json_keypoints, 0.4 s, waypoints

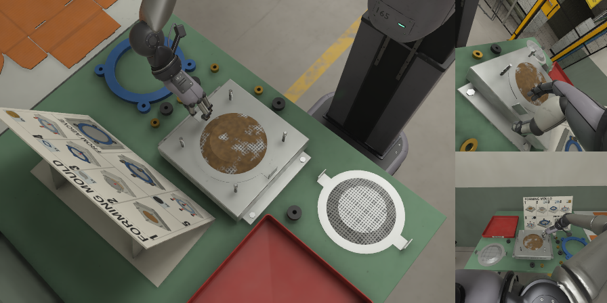R 467 -240 88, 0 0 -100, -1 100 0, 54, tips 12 6 104, 20 73 105, 5 73 105, -8 34 55. Base. Camera 768 176 991, -27 -29 -92, -68 74 -3
{"arm": {"points": [467.9, -240.3, 208.0, 467.8, -277.6, 88.1, 467.1, -203.3, 88.0], "thumb": [12.3, 5.6, 104.1], "index": [19.7, 72.6, 105.3], "middle": [5.5, 72.6, 105.0], "ring": [-8.4, 34.0, 55.2]}, "base": [0.0, 0.0, 0.000]}

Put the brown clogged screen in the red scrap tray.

{"arm": {"points": [467.6, -239.6, 199.6, 467.9, -275.8, 79.6, 467.4, -203.7, 79.5], "thumb": [12.3, 8.7, 104.1], "index": [19.6, 70.0, 105.3], "middle": [5.5, 70.0, 105.0], "ring": [-8.3, 34.0, 54.6]}, "base": [0.0, 0.2, 0.000]}
